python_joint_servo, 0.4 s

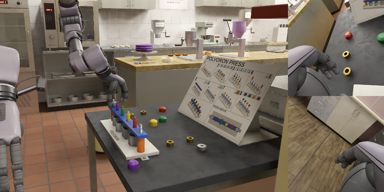R joints 39 -20 31 147 38 -152, 621 58 124, 0 0 -100, 100 0 0, 96, tips 15 -12 123, 26 105 124, 5 106 125, -16 106 122, -40 102 103. L joints -40 9 106 -21 -91 134, 83 415 87, 0 0 -100, 58 -81 0, 69, tips 13 -2 124, 24 -86 125, 5 -86 125, -11 -40 66, -27 -38 59. Torso joints 725. Base. Camera 1143 117 397, -90 35 -25, 36 93 0
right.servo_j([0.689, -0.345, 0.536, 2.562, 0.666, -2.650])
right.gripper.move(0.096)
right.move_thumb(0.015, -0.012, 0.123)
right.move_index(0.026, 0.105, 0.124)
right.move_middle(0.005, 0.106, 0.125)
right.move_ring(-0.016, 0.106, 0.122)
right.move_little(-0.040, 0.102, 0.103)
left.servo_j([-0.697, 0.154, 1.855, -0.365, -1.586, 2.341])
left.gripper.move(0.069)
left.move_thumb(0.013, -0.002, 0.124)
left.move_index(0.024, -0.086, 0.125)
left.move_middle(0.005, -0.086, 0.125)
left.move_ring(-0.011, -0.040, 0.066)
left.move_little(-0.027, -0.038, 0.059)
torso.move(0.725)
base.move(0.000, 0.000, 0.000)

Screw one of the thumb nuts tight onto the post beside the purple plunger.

right.servo_j([0.694, -0.346, 0.527, 2.559, 0.663, -2.644])
left.servo_j([-0.753, 0.174, 1.868, -0.350, -1.553, 2.368])
left.gripper.move(0.057)
left.move_thumb(0.015, -0.015, 0.124)
left.move_ring(-0.012, -0.040, 0.065)
left.move_little(-0.027, -0.037, 0.059)
